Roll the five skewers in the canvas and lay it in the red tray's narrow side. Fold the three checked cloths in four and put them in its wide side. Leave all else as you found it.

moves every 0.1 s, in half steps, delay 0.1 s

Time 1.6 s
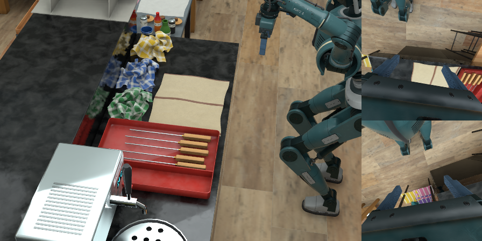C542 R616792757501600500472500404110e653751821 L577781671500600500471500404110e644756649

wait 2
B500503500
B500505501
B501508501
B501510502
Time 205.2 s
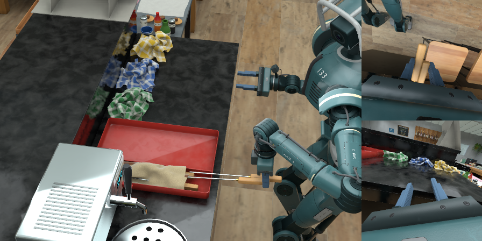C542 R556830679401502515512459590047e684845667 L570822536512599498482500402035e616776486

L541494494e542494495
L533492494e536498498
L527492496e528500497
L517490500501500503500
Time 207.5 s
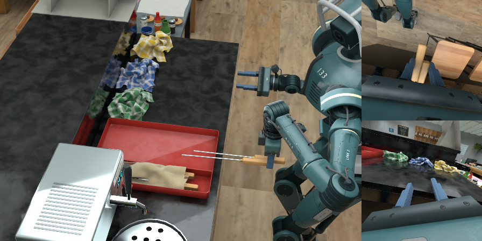C542 R556830680401502515512459590047e684845667 L571816552503600500486500401035e607777488

L438502535
L429502534501500503500
L420504533e435504535
L415504532
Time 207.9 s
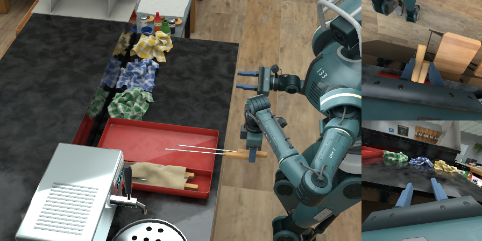C542 R556830680401502515512459590047e684845667 L556816559502600500486500401035e591780494

L413504533501502503500
L411506531
L413508525501500503500
L417508523
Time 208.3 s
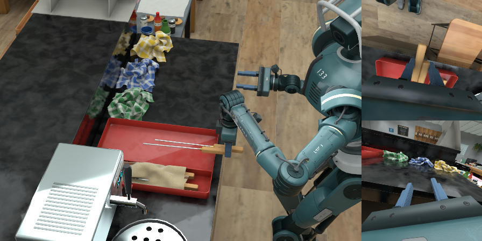C542 R556830679401502515512459590047e683845667 L539818565502600500486501401035e577781504

L422508519499500504500
L428508517
L433512513
L440518510
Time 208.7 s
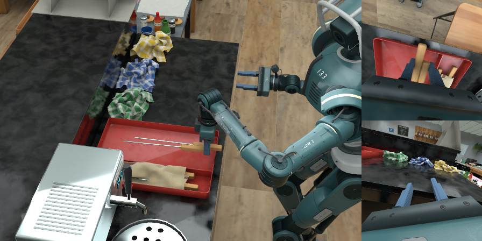C542 R556830680401502515512459590047e683845667 L520820570501600500486500401035e568782514

L451524505
L463526504
L479526503
L493528500
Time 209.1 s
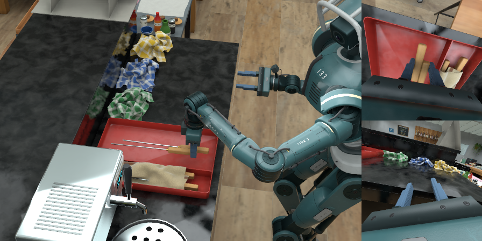C542 R556830680401502515512459590047e683845667 L511826571501600500486500401035e563784520

L498530499
L500530500
L500532500e505508496
L500530500e505506496
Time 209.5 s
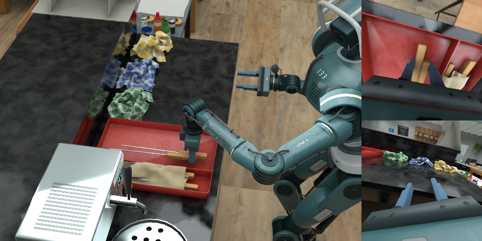C542 R556830679401502515512459590047e683845668 L510833571501600500486500401035e563787520

L500520500e501502498
Le501502498
hold
hold
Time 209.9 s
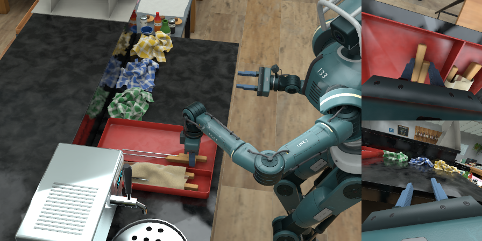C542 R556830680401502515512459590047e684845667 L510836571501600500486500401035e564787520

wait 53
L500502500500500500513
hold
hold
hold
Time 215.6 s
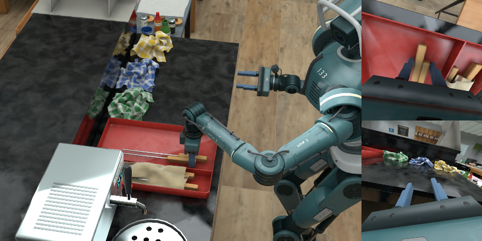C542 R556830680401502515512459590047e684845667 L510836571501600500486500401047e564788520

hold
hold
L500480500
L501462498
L501460498
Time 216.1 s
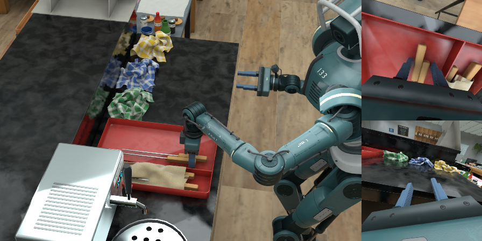C542 R556830679401502515512459590047e684845667 L510835571501600500486500401048e564787520

L501466498
L503472492
L504478483
L505482467
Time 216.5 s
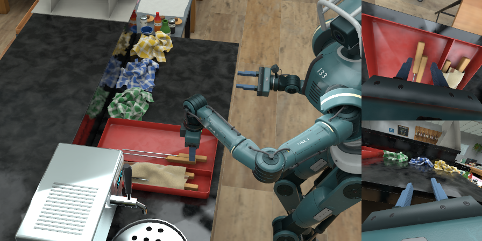C542 R556830680401502515512459590047e684845667 L510827571500600500486500401048e564784519

L507482451
L507484437
L509488426
L511492416
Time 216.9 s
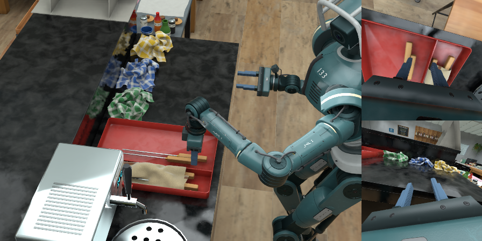C542 R556830680401502515512459590047e684845667 L512823560500600500486500401048e568783513

L511494413
L507498444
hold
hold
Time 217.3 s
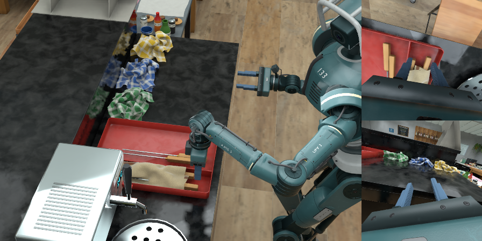C542 R556830679401502515512459590047e684845667 L515821544500600501486501401048e576782505

hold
L493508493500500500495
L487516487500502500500
L486520485
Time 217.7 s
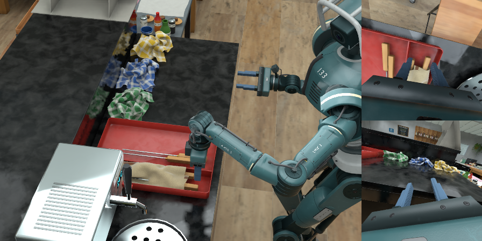C542 R556830680401502515512459590047e684845667 L514821544500600500486500401048e576782505

L487518487500502500495e500500500
L489518488e500500500
L490516490500502500495
L492518494500504500500
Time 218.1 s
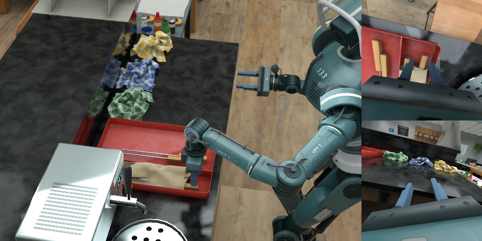C542 R556830680401502515512459590047e684844667 L511826540501600500484500401038e576783505

L495518497500502500495
L497518498
L498516499
L500516500
